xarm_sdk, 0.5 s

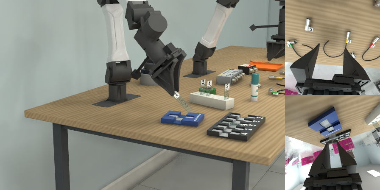R 345 -390 90, 64 17 -75, -6 98 17, 25. L 397 294 111, 0 0 -100, 1 100 0, 75. Camera 1033 -1504 393, -57 79 -24, 81 58 0
right.set_servo_cartesian([345.1, -390.0, 89.6, 166.9, 40.1, 175.1])
right.set_gripper_position(287)
left.set_servo_cartesian([397.0, 294.1, 110.7, 179.8, -0.2, 179.5])
left.set_gripper_position(850)

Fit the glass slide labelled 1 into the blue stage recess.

right.set_servo_cartesian([343.2, -394.0, 75.4, 166.1, 37.6, 174.2])
right.set_gripper_position(273)
left.set_servo_cartesian([397.0, 294.0, 110.7, 179.8, -0.2, 179.4])
